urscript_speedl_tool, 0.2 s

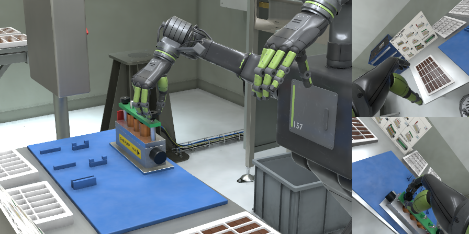R -68 454 1387, -2 100 3, -73 1 -68, 23, tips 15 25 124, 24 64 125, 6 63 125, -10 43 56, -22 41 51. L 196 282 1004, 0 100 0, 87 0 49, 96, tips 15 12 123, 21 -106 124, 4 -106 125, -13 -107 122, -28 -104 102. Base. Camera 625, 0 32 95, 100 1 0

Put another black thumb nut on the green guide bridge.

speedl(in_tool([0.001, -0.001, 0.021, 0.00, 0.00, 0.00]), a=5) # right
rq_move(232) # right
set_thumb([0.000, 0.000, 0.000]) # right
set_index([0.000, 0.000, 0.000]) # right
set_middle([0.000, 0.000, 0.000]) # right
set_ring([0.000, 0.000, 0.000]) # right
set_little([0.000, 0.000, 0.000]) # right
speedl(in_tool([0.000, 0.000, 0.000, 0.00, 0.00, 0.00]), a=5) # left
rq_move(0) # left
set_thumb([0.000, 0.000, 0.000]) # left
set_index([0.000, 0.000, 0.000]) # left
set_middle([0.000, 0.000, 0.000]) # left
set_ring([0.000, 0.000, 0.000]) # left
set_little([0.000, 0.000, 0.000]) # left
set_base([0.000, 0.000, 0.00])
